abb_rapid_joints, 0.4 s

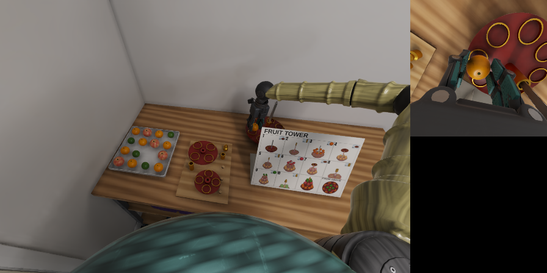R joints 96 61 62 96 90 67 34, 733 -441 112, -1 0 -100, 1 -100 0, 45. Torso joints 777. Base. Head -13 50. Camera 126 -18 821, 63 -14 -76, -22 -98 0
MoveAbsJ [95.5,60.8,61.9,96.2,90.5,67.1,34.0], vmax, fine, tool0;
g_MoveTo 45.3;
Set_torso [776.7];
Set_base [0.0,0.0,0.0];
Set_head [-12.6,49.7];

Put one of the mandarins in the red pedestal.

MoveAbsJ [94.8,60.4,61.5,95.8,90.0,66.0,34.2], vmax, fine, tool0;
g_MoveTo 40.8;
